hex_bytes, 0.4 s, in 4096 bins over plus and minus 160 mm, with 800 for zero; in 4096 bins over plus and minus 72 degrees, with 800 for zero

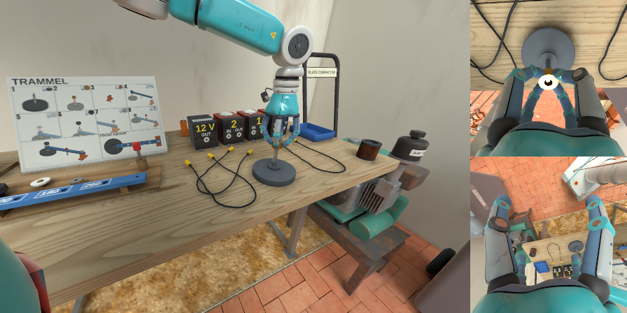R 419 -140 31, 0 100 0, -81 0 59, 126, tips 0 -73 123, 72 0 123, 0 72 123, -72 0 123. L 119 167 405, 0 100 0, 39 0 92, 22, tips 0 17 123, 18 0 122, 0 -18 123, -18 0 123. Base. Head 36 28. Camera 276, 0 47 88, 100 0 0

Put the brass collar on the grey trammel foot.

80080080080080080000080080080080080080080080080080080080080080084C800800800F13800800800800800800800800800800800800800800800800800
